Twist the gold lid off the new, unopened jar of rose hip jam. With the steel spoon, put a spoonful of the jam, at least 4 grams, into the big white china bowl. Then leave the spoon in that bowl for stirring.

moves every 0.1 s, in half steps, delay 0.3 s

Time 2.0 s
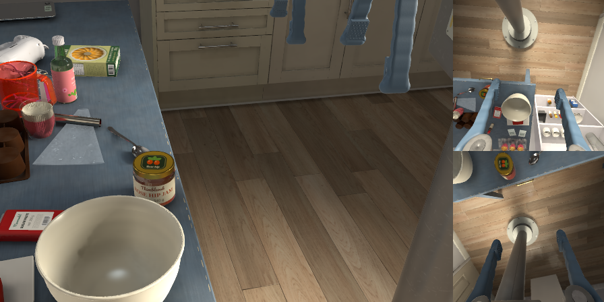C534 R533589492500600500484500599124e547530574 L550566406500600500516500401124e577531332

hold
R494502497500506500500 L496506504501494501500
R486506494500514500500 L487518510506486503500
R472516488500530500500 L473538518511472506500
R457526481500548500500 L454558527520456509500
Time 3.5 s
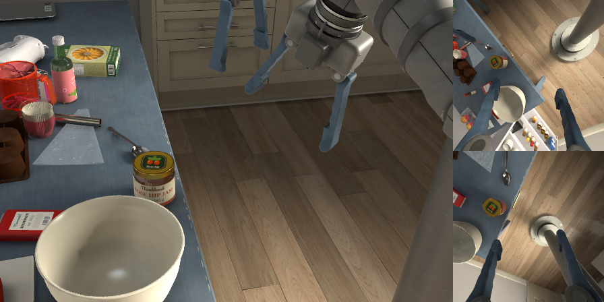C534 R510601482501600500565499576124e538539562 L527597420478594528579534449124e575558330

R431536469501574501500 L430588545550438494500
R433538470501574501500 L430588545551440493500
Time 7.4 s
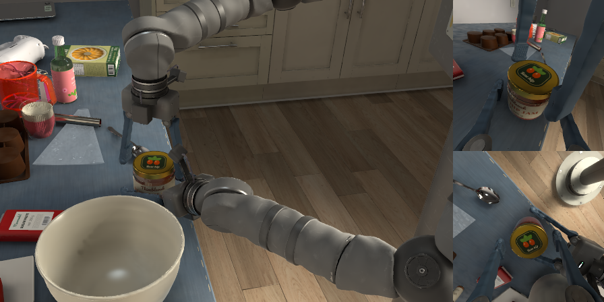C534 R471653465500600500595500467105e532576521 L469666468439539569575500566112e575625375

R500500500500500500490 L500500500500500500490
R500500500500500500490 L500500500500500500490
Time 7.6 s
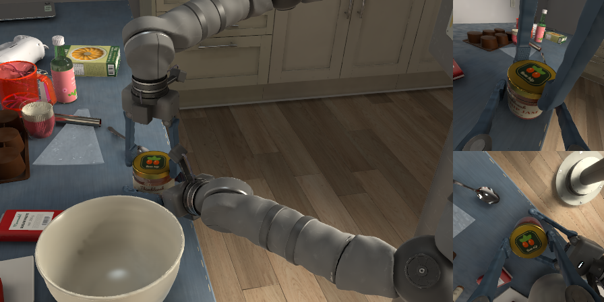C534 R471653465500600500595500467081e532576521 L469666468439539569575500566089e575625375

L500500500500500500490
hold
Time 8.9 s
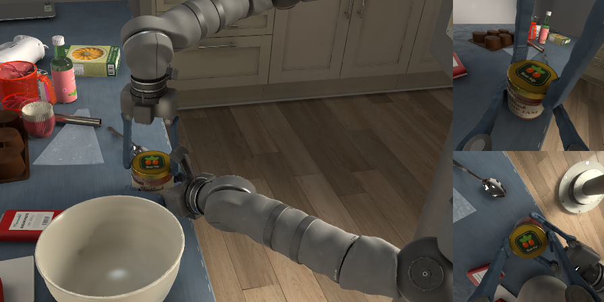C534 R471653465500600499599500489081e532575520 L468666468436538567572499569083e577627377

R500498500500370500500e499492499
R500500500500372500500
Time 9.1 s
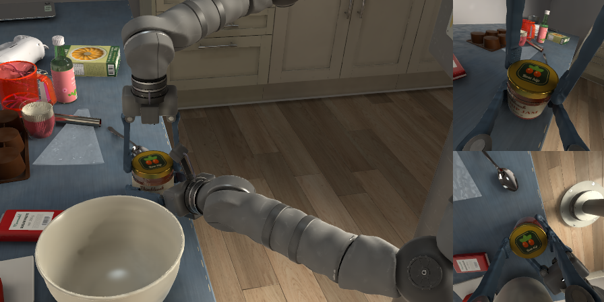C534 R471653465500600500598500521081e532574521 L468666468438539568574500567083e576627376

R499500499500376500500
R499500499500380500500
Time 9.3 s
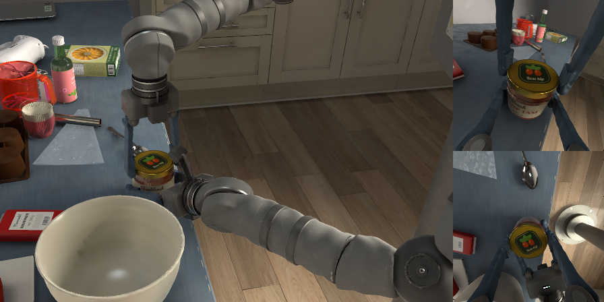C534 R471653465500600500582500557081e532572521 L469666468439539569575500566083e575625375

R499500499500390500500
R499500499499402501500
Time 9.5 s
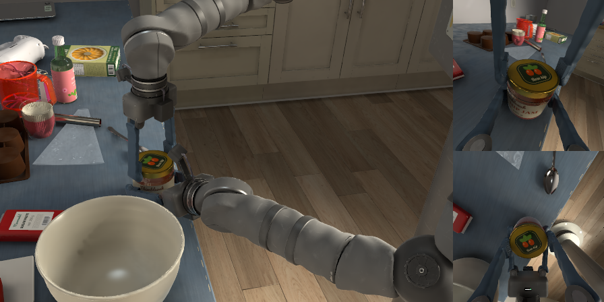C534 R471653465500600500555500583081e532572521 L469666468439539569575500566083e575625375

R499500499499426501500
R500498497500448500500
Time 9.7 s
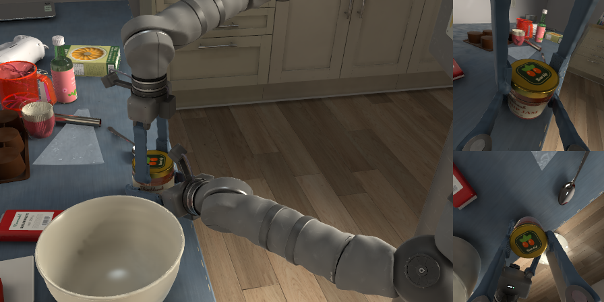C534 R471653465500600500523500597081e532571520 L469666468439539569575500566083e575625375

R503496494500466500500e496454487
R500494500501478501500e495426480
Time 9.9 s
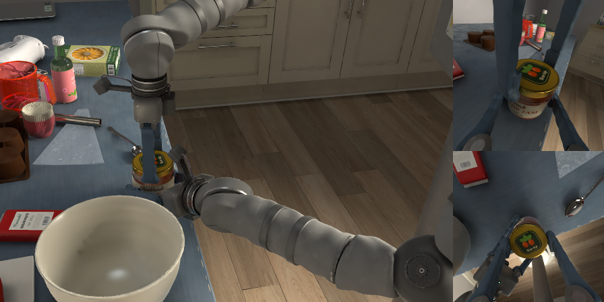C534 R471653465500600500494500600081e531570520 L469666468439539569575500566083e575625375

R497492503e496432482
Re499462487
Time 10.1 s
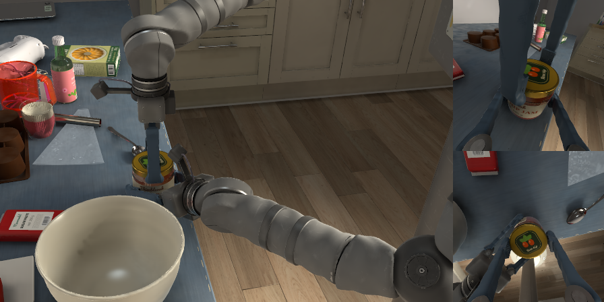C534 R471653465500600500480500598081e531569520 L469666468439539569575500566083e575625375

hold
hold
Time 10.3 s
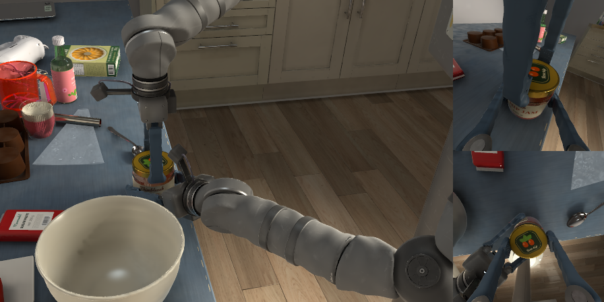C534 R471652465500600500473500596081e531564519 L469666468439539569575500566083e575625375

hold
R497494500 L500500500500500500540
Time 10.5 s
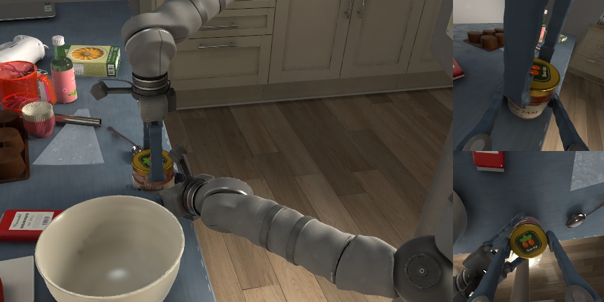C534 R471652466500600500473500596081e531559517 L469666468439539569575500566083e575625375

R499486499 L500500500500500500540
R499474499 L500500500500500500540
R500464497500502500500e499470501 L501500501500500500540
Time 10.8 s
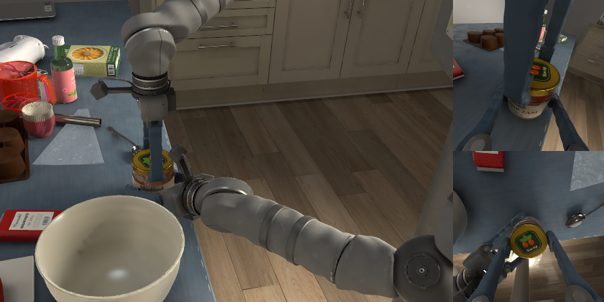C534 R471652466500600500473500596081e531559517 L469666468439539569575500566083e575625375

R504466490499508499500e500470497 L500500500500500500523
R507472485499518499500 L501498499
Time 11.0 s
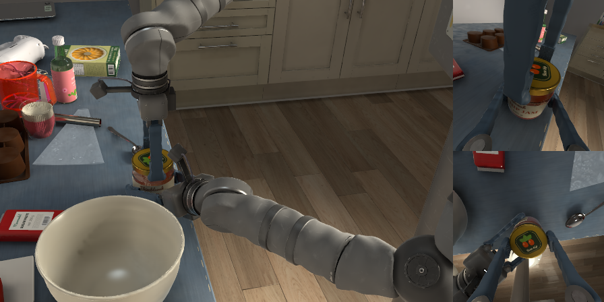C534 R471651465500600500473500596081e531558517 L469666468439539569575500566083e575625375

R512486475499528499500 L509494489
R513496468500536500500 L519486476
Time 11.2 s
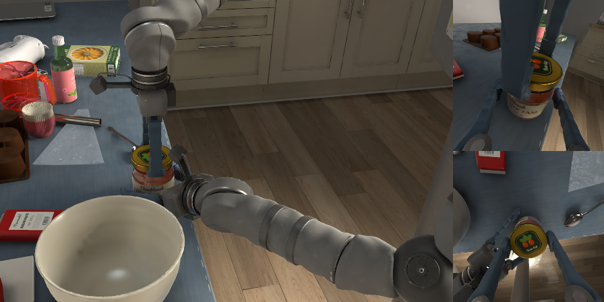C534 R471648465499600500473500596081e531556518 L469666468439539569575500566123e575625375

R516502462500540500500 L541476453
R516504462500540500500 L559466435
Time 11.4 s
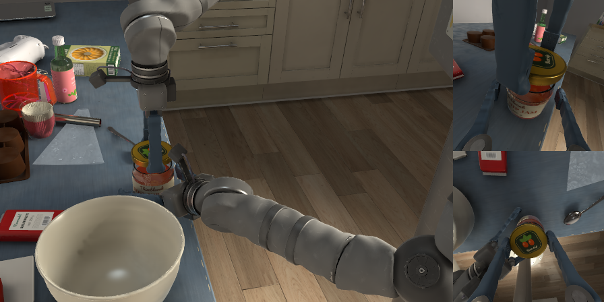C534 R471646464500600500477500597081e531554517 L469666468440539569575500566124e575625375

R515504464500540500500 L578462423499500499500
R515504464500540500500 L589464423499498499500
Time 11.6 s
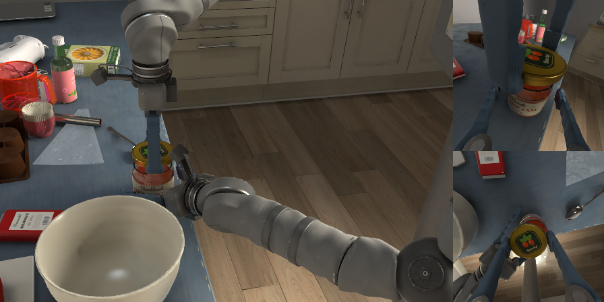C534 R473645462500600500487500599081e531553516 L470665467439539569575500566124e576625373

R515504464500542500500 L603474429497496497500
R516504462500540500500 L613484436496494496500
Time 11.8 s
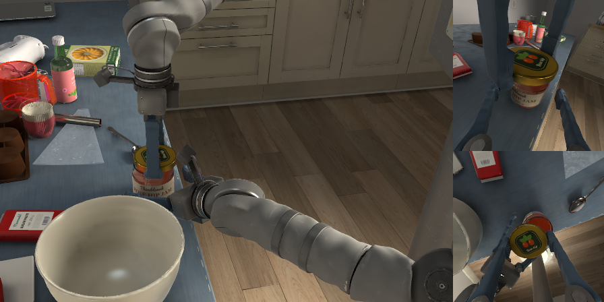C534 R474645458500600500499500600081e531554514 L474663462439539569575500566124e581625367

R516504462500540500500 L617490440494494494500
R515504464500540500500 L619492442494494494500
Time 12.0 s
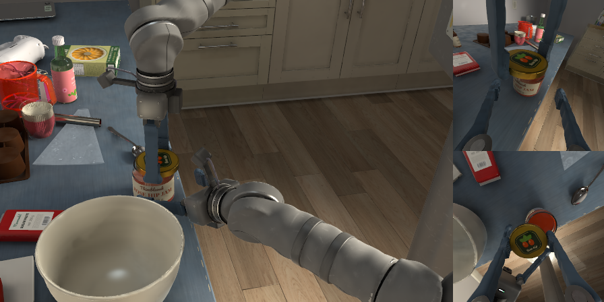C534 R476646454500600500514500599081e532554510 L484659453439540568574500567124e592625356

R515504464500542500500 L622494442494494494500
R515506464500540500500 L623494443494494494500
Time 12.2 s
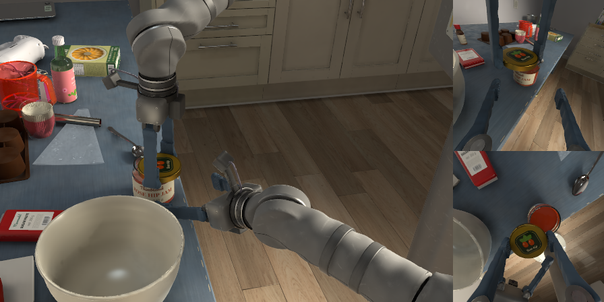C534 R477646452500600500524500597081e532555509 L491657449438542567573500568124e597625354

R515512466500538500500 L619496445494494494500
R512522469500534500500 L610496447494494494500
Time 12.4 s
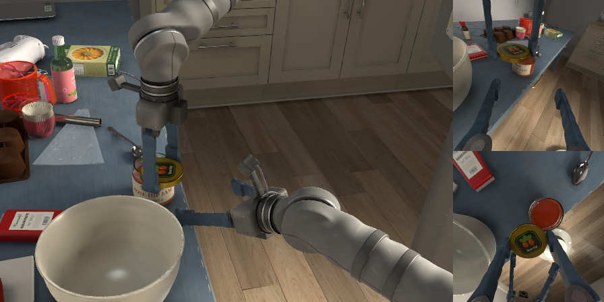C534 R478646449500600500535500594081e532555507 L501657444438544565572500569124e607624349

R509544478499524501500 L590498458496494496500
R506566486499516501500 L566498470497496497500e574480488
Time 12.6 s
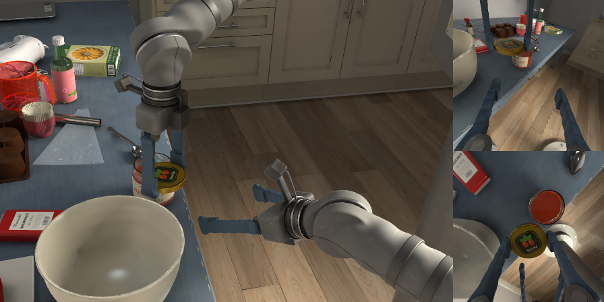C534 R479647446500600500547500588081e533556504 L512656439437546563571500571124e617622344

R503582494 L534500484e547494500
R500588497 L516500493
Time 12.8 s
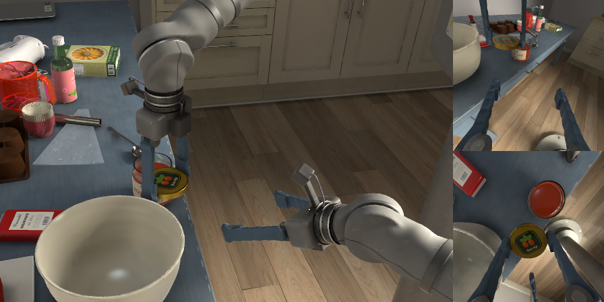C534 R481648443500600500556500583081e534557502 L522656434437548561569500572124e627619340

R499580499
R500566500 L500500500
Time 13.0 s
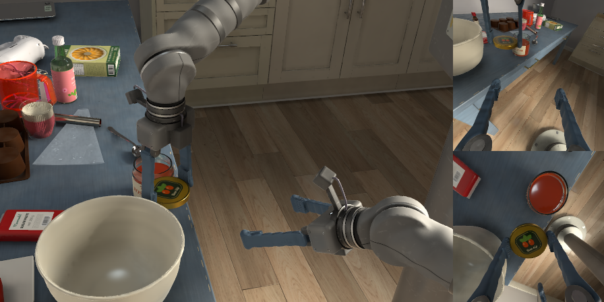C534 R481655441500600500561500579081e535563499 L530655430436550559568500573124e636616338

R500548500
R500534500
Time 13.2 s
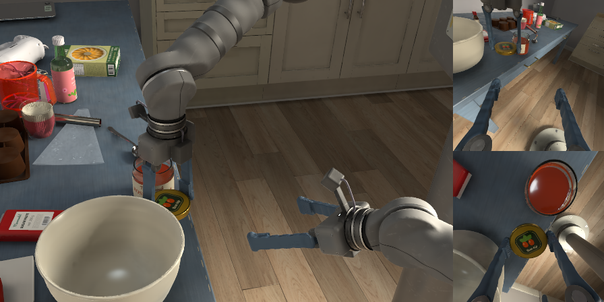C534 R481661441500600500562500579081e535566498 L531655430436550559568500573124e636617338

R499522499
R499512499500500500521
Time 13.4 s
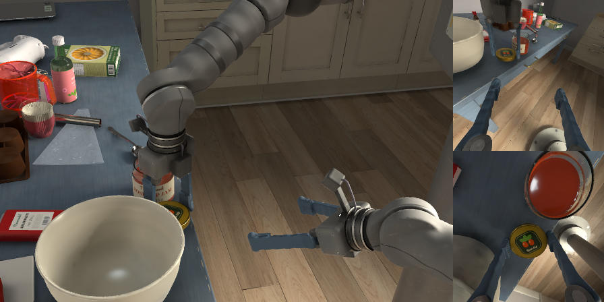C534 R481667441500600500562500579081e537571496 L531655430436550559568500573124e637617339

hold
hold
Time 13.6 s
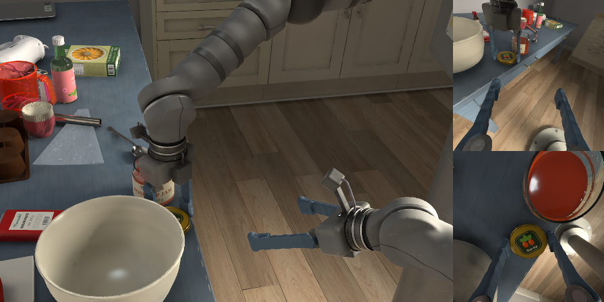C534 R481671441500600500562500579081e538574494 L531655430436550559568500573124e637617339

R500508500
hold
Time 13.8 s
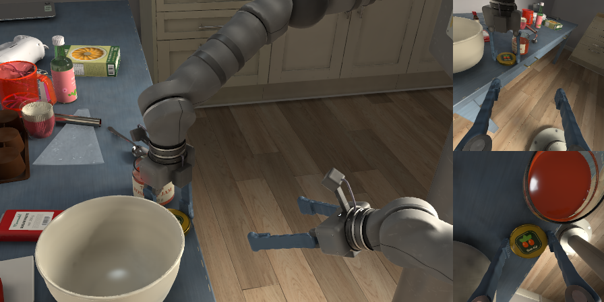C534 R481671441500600500562500579081e539575493 L531655430436550559568500573124e637617339

hold
hold
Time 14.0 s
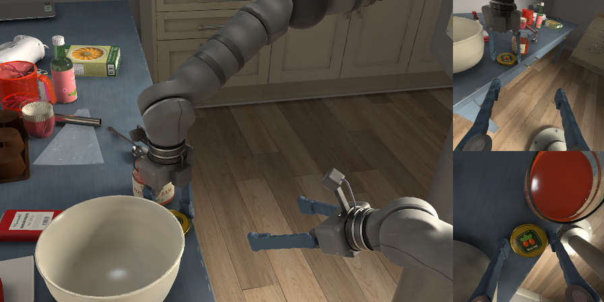C534 R481671441500600500561500579101e539576493 L531655430436550559568500573124e637617339

hold
R501492501
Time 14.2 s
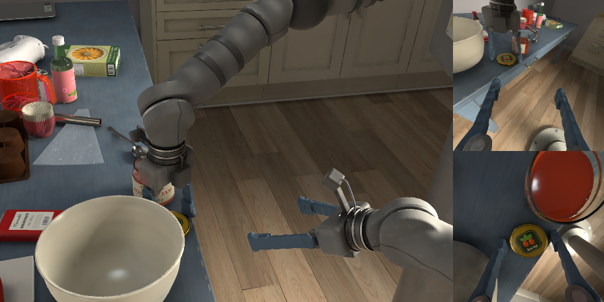C534 R481671441500600500561500579101e539576493 L531655430436550559568500573124e637617339

R503476503
R498444504
R494418511501502501478
R488400522503504503500
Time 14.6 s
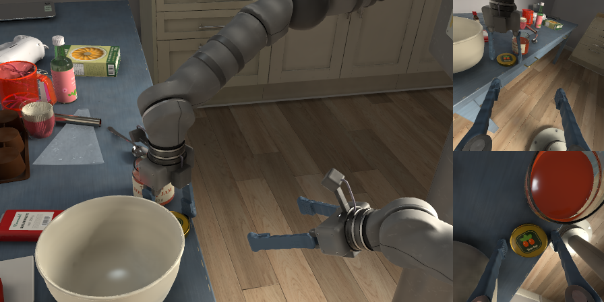C534 R481671441500600500562500579102e539575493 L531655430436550559568500573124e637617339

R481396541504506504460
R470408564506508506460
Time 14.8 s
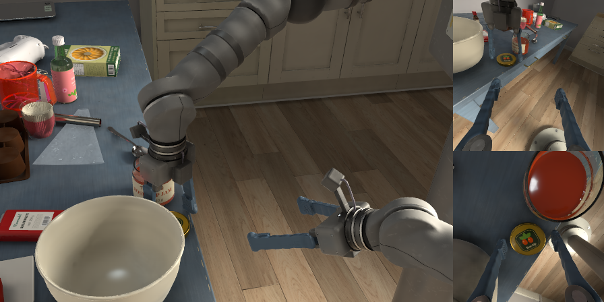C534 R481668441500600500562500579102e537572495 L531655430436550559568500573124e637617339

R461428584508508509460
R452456604513510510460
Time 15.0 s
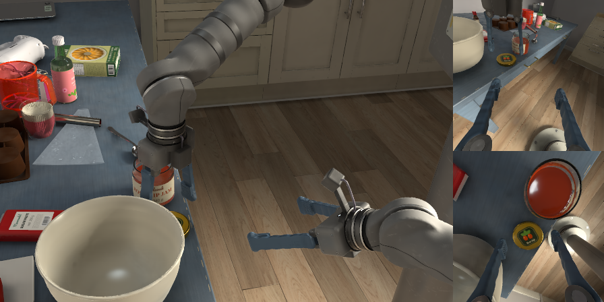C534 R481660442499600501562500578102e535565499 L531655430436550559568500573124e637617339

R446476615514510512470
R442490622515510513500
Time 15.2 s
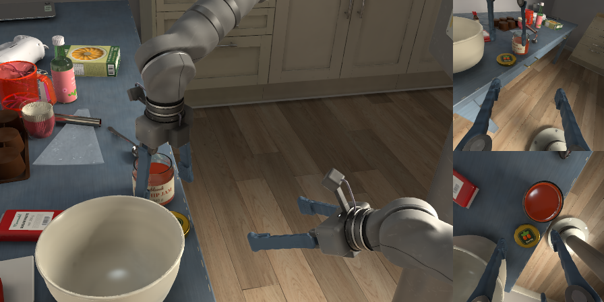C534 R478651447497600502564501577091e533558504 L531655430436550559568500573124e637617338

R439494625515510516500
R441498623515510516500
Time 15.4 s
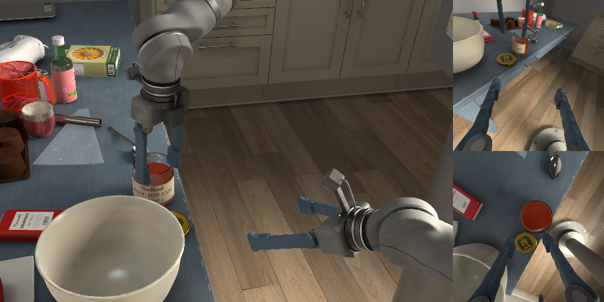C534 R474646455494600505566500575062e532553510 L531655430436550559568500573124e637617338

R442500625515510516500
R442510622515510513500e496514548
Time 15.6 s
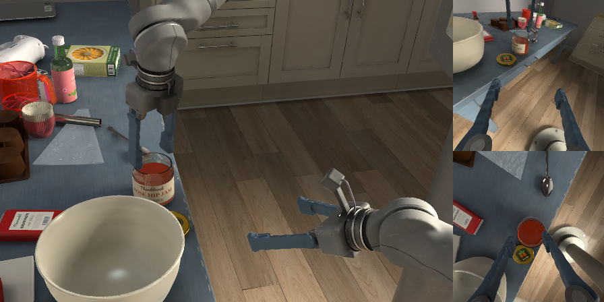C534 R469645466490599510568500573062e531551515 L531655430436550559568500573124e637617338

R444522620515510513500e498528544
R446538615514508512500
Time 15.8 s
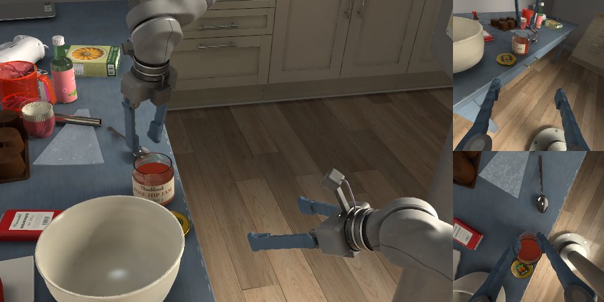C534 R464645477486598514570500571035e531550520 L531655430436550559568500573124e637617339

R447546612514508512500
R448548608514506512500e501558524
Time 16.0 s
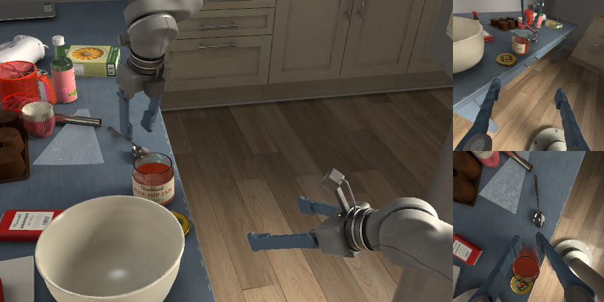C534 R459645487482597519573500569034e530550524 L531655430436550559568500573124e637617339

R452550604511506512500
R461546584510504510500
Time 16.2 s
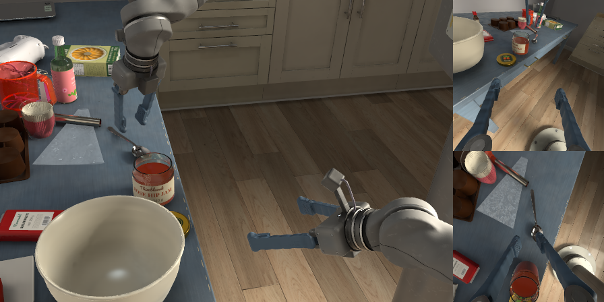C534 R454648498479595523575500567034e530553527 L531655430436550559568500573124e637617339

R472540560507504507500
R484530532
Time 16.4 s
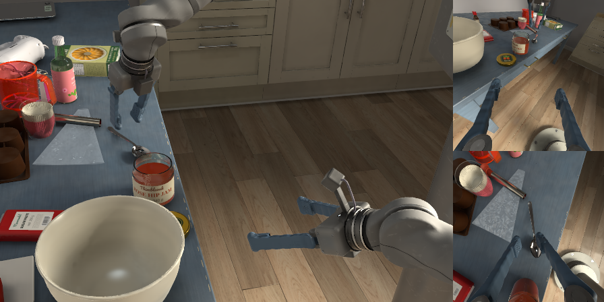C534 R450652507477593528576499565034e530558529 L531655430436550559568500573124e637617339

R493520513
hold
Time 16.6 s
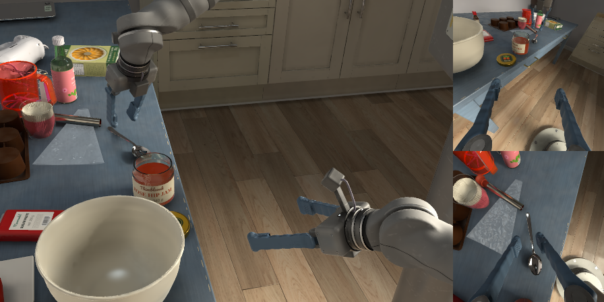C534 R446656515475592530577500564034e530563531 L531655430436550559568500573124e637617339

hold
hold
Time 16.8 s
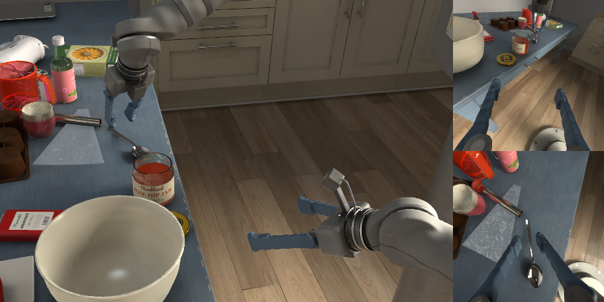C534 R444659519474591532578500563034e531566530 L531655430436550559568500573124e637617339

R502506496500500500496
R503514494
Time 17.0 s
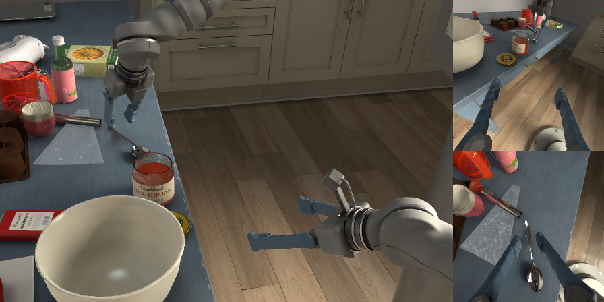C534 R444660519474591532578500563034e531567530 L531655430436550559568500573124e637617339

R504528490
R506536489
